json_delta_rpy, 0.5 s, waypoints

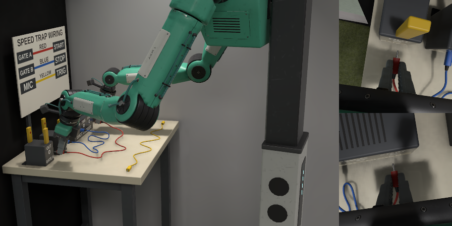R 707 -147 55, 35 5 -94, 19 -98 2, 11. L 634 214 57, 36 -4 -93, 20 -97 12, 11. Base. Camera -342 1430 633, 39 -87 -28, -91 -41 -1

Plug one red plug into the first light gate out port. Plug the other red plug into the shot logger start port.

{"right": {"position": {"x": 19.1, "y": -0.7, "z": 0.5}, "rotation": {"roll": -0.3, "pitch": 1.0, "yaw": 0.0}, "grip": 0.00}, "left": {"position": {"x": 16.4, "y": 8.1, "z": -0.6}, "rotation": {"roll": 0.0, "pitch": 0.7, "yaw": 0.0}, "grip": 0.00}, "base": {"forward": -0.1, "left": 0.0, "turn_left": 0.0}}
